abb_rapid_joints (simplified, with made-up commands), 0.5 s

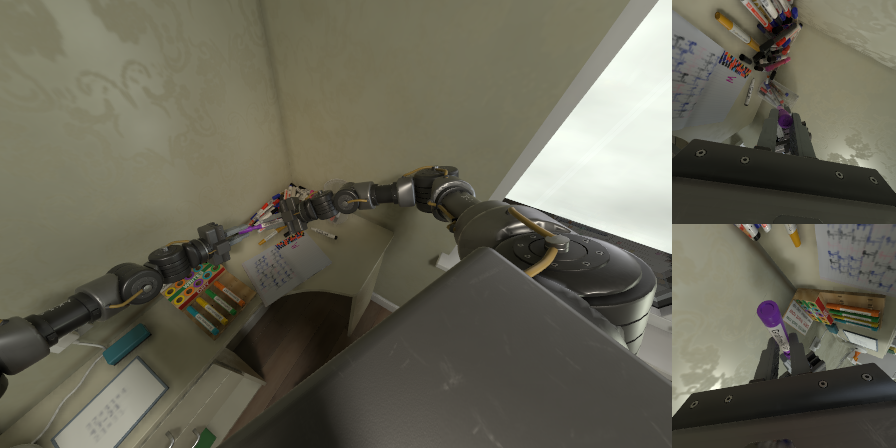R joints 58 41 -85 86 -9 6 18, 640 -126 189, 49 78 -40, -76 15 -64, 15. L joints 70 20 -106 76 3 8 -3, 641 -45 206, 34 -87 -35, 36 -23 91, 17. Torso joints 816. Base. Camera 114 -43 758, 54 -36 -76, -56 -83 0
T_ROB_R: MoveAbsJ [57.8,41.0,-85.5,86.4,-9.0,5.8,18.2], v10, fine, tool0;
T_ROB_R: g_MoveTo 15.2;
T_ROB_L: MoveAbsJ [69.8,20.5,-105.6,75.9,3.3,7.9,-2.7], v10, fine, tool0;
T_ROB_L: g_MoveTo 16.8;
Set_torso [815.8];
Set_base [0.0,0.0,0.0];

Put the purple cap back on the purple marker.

T_ROB_R: MoveAbsJ [59.5,36.8,-86.6,88.5,-8.9,-0.3,20.2], v100, fine, tool0;
T_ROB_R: g_MoveTo 0.1;
T_ROB_L: g_MoveTo 0.0;
Set_base [-0.1,0.0,0.0];
